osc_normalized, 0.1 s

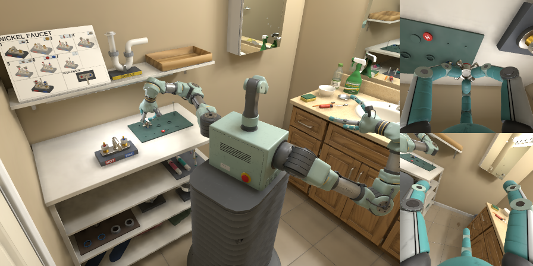R 397 -250 294, 29 95 -9, 95 -29 -4, 142, tips 0 -82 147, 71 41 147, -71 41 147. L -22 635 122, -5 35 -94, -89 -43 -12, 18, tips 0 18 133, 16 -9 133, -13 -8 132. Base. Camera -793 -466 861, 63 56 -54, 66 -75 -1

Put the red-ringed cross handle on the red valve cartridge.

[0.000, 0.000, 0.000, 0.000, 0.000, 0.000, -1.00, 0.000, 0.000, 0.000, 0.000, 0.000, 0.000, 0.000, 0.000, 0.000, -0.146, 0.019, 0.035, -0.002, -0.011, 0.074, 0.95, 0.000, 0.000, 0.000, 0.000, 0.000, 0.000, 0.000, 0.000, 0.000, 0.000, 0.000, 0.000]
